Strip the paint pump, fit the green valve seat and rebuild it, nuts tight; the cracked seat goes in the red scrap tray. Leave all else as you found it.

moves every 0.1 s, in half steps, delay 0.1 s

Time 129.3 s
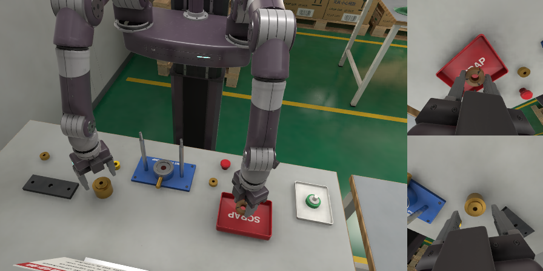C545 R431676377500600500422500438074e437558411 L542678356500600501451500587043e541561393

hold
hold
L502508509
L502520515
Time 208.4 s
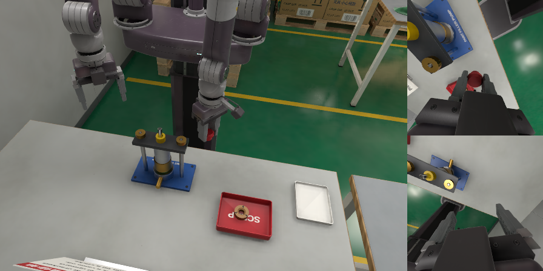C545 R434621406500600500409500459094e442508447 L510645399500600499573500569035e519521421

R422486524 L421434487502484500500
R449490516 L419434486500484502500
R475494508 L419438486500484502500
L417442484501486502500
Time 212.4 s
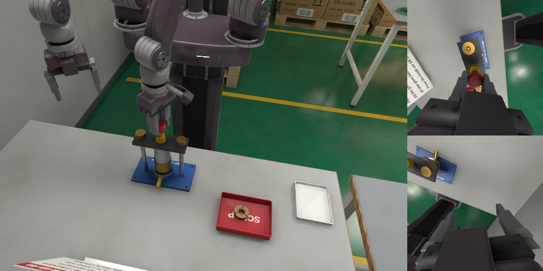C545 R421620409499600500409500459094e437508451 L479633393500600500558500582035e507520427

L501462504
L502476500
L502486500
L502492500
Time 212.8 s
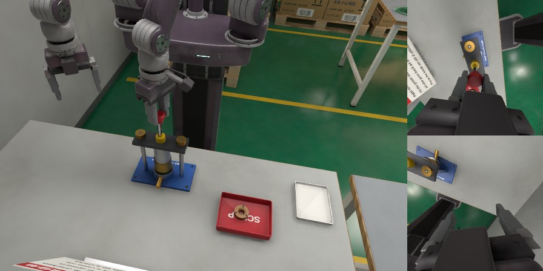C545 R422619409499600500409499459094e437508451 L479626393500600500558500582035e509517429

hold
L501496502
hold
hold
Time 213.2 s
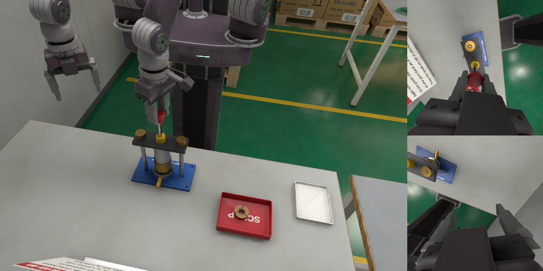C545 R421619409499600500409499459094e437508451 L479625393500600500558500582035e509517430

hold
L501510502
L501526502
L501542502
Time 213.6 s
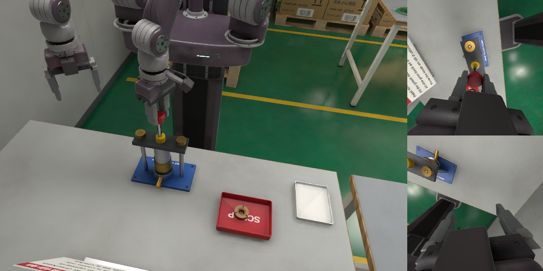C545 R422619409499600500409499459094e437508451 L479627393500600500558500582035e509517429

L502544500
L502532500
L501518502
L503508503
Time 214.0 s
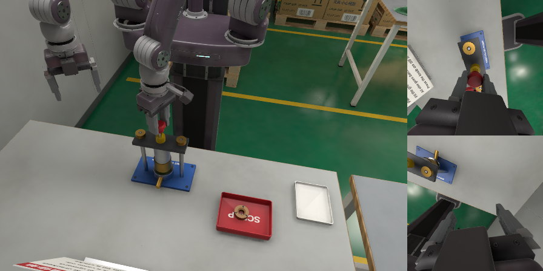C545 R421619409499600500409499459094e437508451 L479636393500600500558500582035e505523426

L503502503500500500522
hold
hold
hold
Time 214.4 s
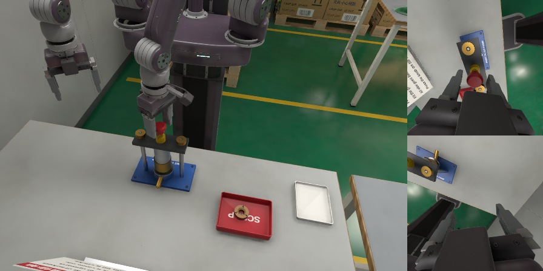C545 R421619409499600500409499459094e437508451 L479636393500600500558500582057e505523425

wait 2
L501496502
L501486502
L508472502
L532454504
L556444506
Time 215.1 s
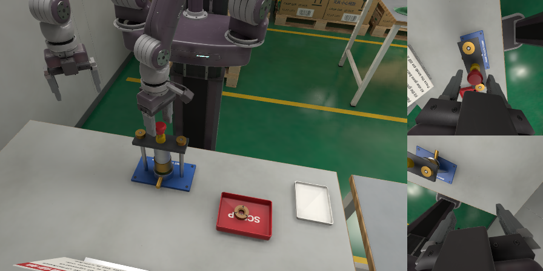C545 R421619409499600500409499459094e437508451 L479634393500600500558500582057e506521426

L575444506
L587450507500500500538
L591454508
L591456508
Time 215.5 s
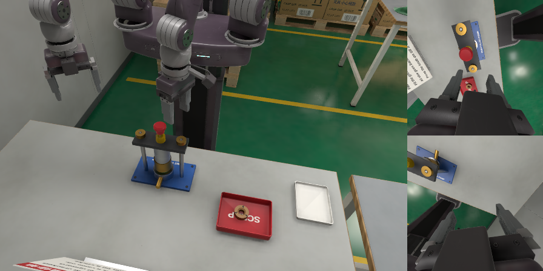C545 R422619409499600500409500459094e437508451 L496621395499600500558501582074e521509434

L589458507
L583464506
L565474506
L540482504
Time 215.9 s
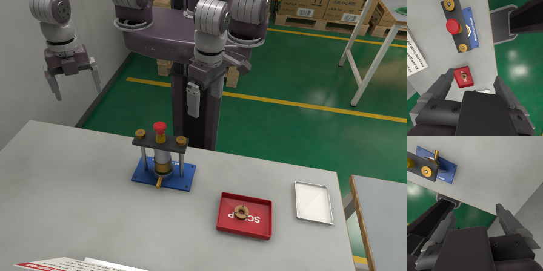C545 R422619409499600500409500459094e437508451 L512614396499600500558501582094e530504439

L520490503
hold
hold
hold
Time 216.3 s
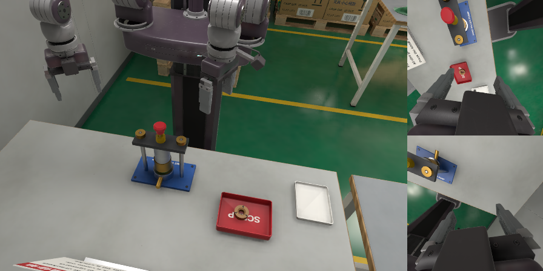C545 R422619409499600500409499459094e437508451 L518611396500600500558500582094e533503441

hold
hold
hold
hold
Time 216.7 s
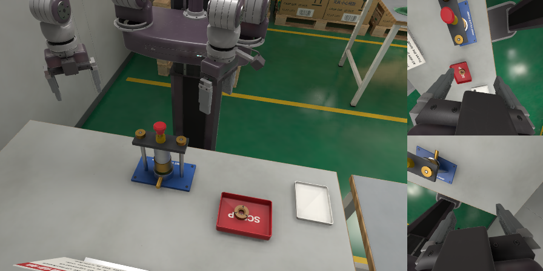C545 R422619409499600500409499459094e437508451 L517611396500600500558500582094e533503441

hold
hold
hold
hold
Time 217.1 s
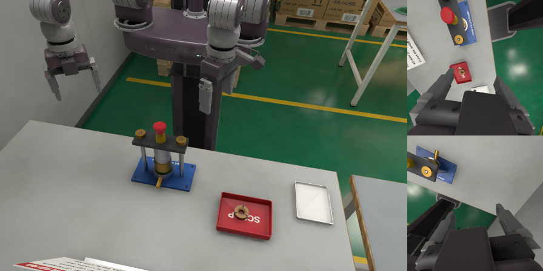C545 R422619409499600500409499459094e437508451 L517611396500600500558500582094e533503441

done
